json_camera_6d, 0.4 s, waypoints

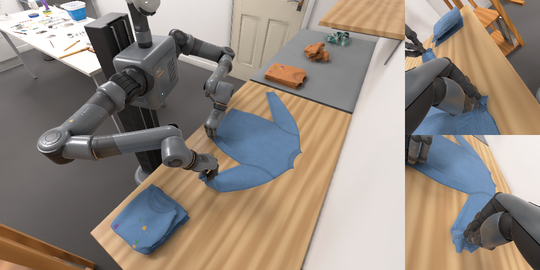R 12 145 759, 2 68 73, 93 -28 23, 0, tips 14 42 124, 23 46 123, 6 53 126, -13 48 121. L 41 -5 977, 2 68 73, 48 -65 59, 0, tips 15 -40 124, 24 -51 125, 6 -51 125, -13 -48 121. Camera 733, -3 -68 -73
{"right": {"position": [0.012, 0.145, 0.759], "rotation": [-0.359, -0.678, 0.641, 0.933, -0.277, 0.230], "gripper": 0.000, "thumb": [0.014, 0.042, 0.124], "index": [0.023, 0.046, 0.123], "middle": [0.006, 0.053, 0.126], "ring": [-0.013, 0.048, 0.121]}, "left": {"position": [0.041, -0.005, 0.977], "rotation": [-0.877, -0.338, 0.343, 0.481, -0.650, 0.588], "gripper": 0.000, "thumb": [0.015, -0.040, 0.124], "index": [0.024, -0.051, 0.125], "middle": [0.006, -0.051, 0.125], "ring": [-0.013, -0.048, 0.121]}}

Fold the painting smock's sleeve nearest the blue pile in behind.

{"right": {"position": [0.034, 0.099, 0.744], "rotation": [-0.429, -0.655, 0.622, 0.903, -0.327, 0.279], "gripper": 0.000, "thumb": [0.023, 0.080, 0.103], "index": [0.022, 0.026, 0.113], "middle": [0.006, 0.039, 0.119], "ring": [-0.012, 0.048, 0.120]}, "left": {"position": [0.044, -0.008, 0.976], "rotation": [-0.876, -0.338, 0.343, 0.481, -0.650, 0.588], "gripper": 0.000, "thumb": [0.023, -0.079, 0.103], "index": [0.022, -0.026, 0.112], "middle": [0.006, -0.039, 0.118], "ring": [-0.013, -0.048, 0.121]}}
